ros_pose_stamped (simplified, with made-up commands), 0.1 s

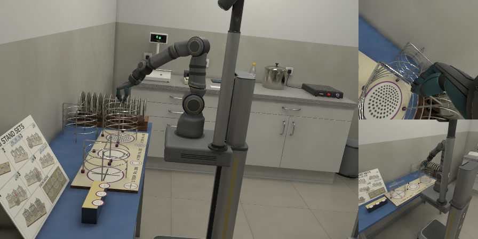R 414 -157 1039, 0 0 -100, 98 -19 0, 0, tips 12 33 105, 18 41 105, 4 44 104. Base. Camera 206 1657 1511, -5 -96 -29, -99 2 10
pose: {position: {x: 0.4141, y: -0.1573, z: 1.0387}, orientation: {x: -0.770, y: -0.638, z: -0.001, w: 0.001}}
gripper: {position: 0.0000}
thumb: {thumb_x: 0.0121, thumb_y: 0.0334, thumb_z: 0.1046}
index: {index_x: 0.0182, index_y: 0.0414, index_z: 0.1052}
middle: {middle_x: 0.0037, middle_y: 0.0436, middle_z: 0.1045}
base: {forward: 0.0000, left: 0.0000, turn_left: 0.000}

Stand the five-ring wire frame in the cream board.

pose: {position: {x: 0.4136, y: -0.1568, z: 1.0376}, orientation: {x: -0.770, y: -0.638, z: -0.001, w: 0.001}}
thumb: {thumb_x: 0.0128, thumb_y: 0.0315, thumb_z: 0.1049}
index: {index_x: 0.0177, index_y: 0.0444, index_z: 0.1062}
middle: {middle_x: 0.0037, middle_y: 0.0455, middle_z: 0.1044}
base: {forward: -0.0001, left: 0.0001, turn_left: 0.000}
